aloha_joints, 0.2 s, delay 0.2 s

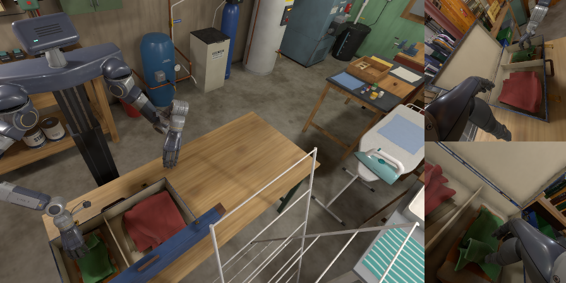R joints 57 66 -126 90 16 -43 83, 489 -240 109, 0 0 -100, 100 -7 0, 45, tips 15 19 128, 22 79 129, 3 80 128, -16 82 126, -32 83 111. L joints 44 43 -26 104 58 -112 -33, 454 249 383, 0 0 -100, -65 76 0, 96, tips 15 13 123, 21 -106 124, 4 -107 125, -12 -107 122, -28 -104 102. Torso joints 739. Base. Camera 1068 -73 1235, -49 47 -73, 62 78 9
[0.761, 0.746, -0.446, 1.819, 1.019, -1.960, -0.576, 1.00, 0.015, 0.013, 0.123, 0.021, -0.106, 0.124, 0.004, -0.107, 0.125, -0.012, -0.107, 0.122, -0.028, -0.104, 0.102, 1.002, 1.153, -2.197, 1.576, 0.280, -0.755, 1.453, 0.47, 0.015, 0.019, 0.128, 0.022, 0.079, 0.129, 0.003, 0.080, 0.128, -0.016, 0.082, 0.126, -0.032, 0.083, 0.111, 0.739, 0.000, 0.000, 0.000]

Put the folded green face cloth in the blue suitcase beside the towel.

[0.761, 0.746, -0.446, 1.819, 1.019, -1.960, -0.576, 1.00, 0.015, 0.013, 0.123, 0.021, -0.107, 0.123, 0.004, -0.107, 0.125, -0.012, -0.107, 0.122, -0.028, -0.104, 0.102, 1.017, 1.158, -2.200, 1.601, 0.277, -0.766, 1.453, 0.96, 0.015, -0.008, 0.124, 0.021, 0.101, 0.125, 0.004, 0.101, 0.125, -0.012, 0.102, 0.122, -0.028, 0.101, 0.104, 0.739, 0.000, 0.000, 0.000]
